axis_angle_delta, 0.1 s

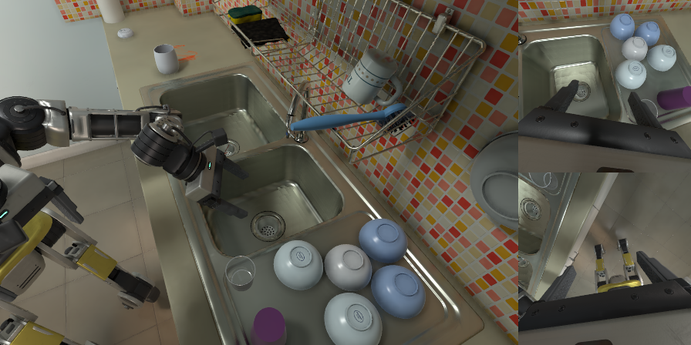R 341 12 1151, 0 0 -100, 0 -100 0, 110. L 524 282 1028, 63 27 -73, 35 -94 -4, 90. Camera 688 -42 1524, -23 60 -76, 94 35 -1

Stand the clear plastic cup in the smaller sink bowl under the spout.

right position: 0.0 0.0 0.0
left position: 0.1 -4.4 -2.0; rotation: -0.16 0.42 -0.89 8.9
